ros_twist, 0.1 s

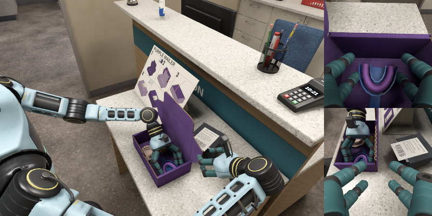R 529 -339 174, 13 76 -64, 99 -17 0, 36, tips 19 -26 131, 19 26 131, -19 26 131, -19 -26 131. L 475 -210 35, -14 -76 -64, -98 18 0, 74, tips 19 45 131, 19 -45 131, -19 -39 131, -19 38 131. Base. Camera 153 -554 746, 48 59 -65, 77 -64 0

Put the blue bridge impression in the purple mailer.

right_twist: {linear: {x: 0.000, y: 0.000, z: 0.000}, angular: {x: 0.00, y: 0.00, z: 0.00}}
right_gripper: {position: 0.036}
right_thumb: {thumb_x: 0.000, thumb_y: 0.000, thumb_z: 0.000}
right_index: {index_x: 0.000, index_y: 0.000, index_z: 0.000}
right_middle: {middle_x: 0.000, middle_y: 0.000, middle_z: 0.000}
right_ring: {ring_x: 0.000, ring_y: 0.000, ring_z: 0.000}
left_twist: {linear: {x: 0.000, y: 0.000, z: 0.000}, angular: {x: 0.00, y: 0.00, z: 0.00}}
left_gripper: {position: 0.075}
left_thumb: {thumb_x: 0.000, thumb_y: 0.000, thumb_z: 0.000}
left_index: {index_x: 0.000, index_y: 0.000, index_z: 0.000}
left_middle: {middle_x: 0.000, middle_y: -0.012, middle_z: 0.000}
left_ring: {ring_x: 0.000, ring_y: 0.012, ring_z: 0.000}
cmd_vel: {linear: {x: 0.000, y: 0.000}, angular: {z: 0.00}}
